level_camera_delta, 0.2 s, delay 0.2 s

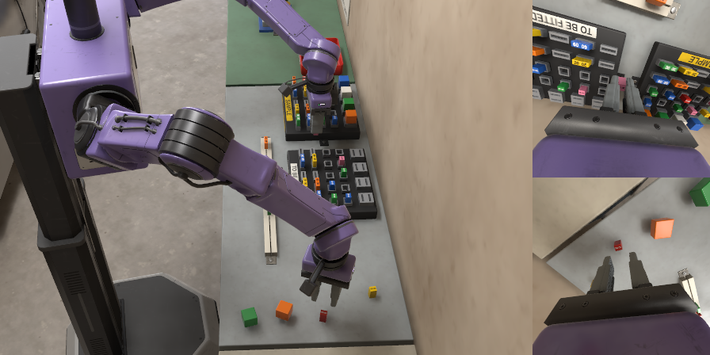R 113 1058 738, 0 100 0, -94 0 33, 30. L 121 1023 1237, -1 100 0, -8 0 100, 13. Base. Camera 1987, -1 70 72, 100 1 0

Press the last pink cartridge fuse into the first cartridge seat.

R501512486499493500500 L529529468500506499487 B500500500
